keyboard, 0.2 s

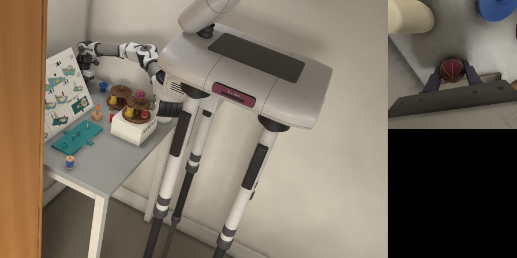R -322 1148 1810, -3 99 -10, 92 -1 -40, 51. Base. Camera 1170, 13 57 81, 97 -23 0

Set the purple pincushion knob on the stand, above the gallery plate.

> d1 r29 q3 x6
